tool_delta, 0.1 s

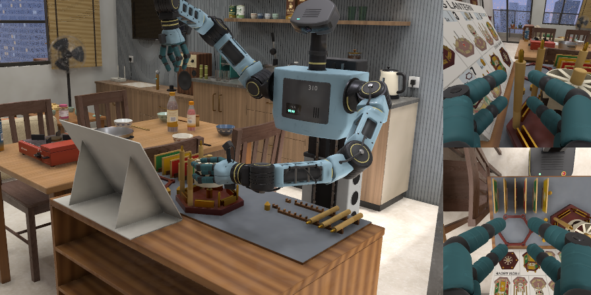R -158 171 1759, 12 98 13, 73 0 -69, 24, tips 19 -20 131, 19 20 131, -19 20 131, -19 -20 131. L -56 434 1401, -78 10 62, 62 -4 78, 23, tips 19 20 131, 19 -20 131, -19 -20 131, -19 20 131. Base. Camera 590, 0 25 97, 100 -2 0

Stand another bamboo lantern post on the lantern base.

R500500500500500500500i500500500m500500500r500501500 L489503488514486491501t500500501i500500500m500500500r500500500 B500500500
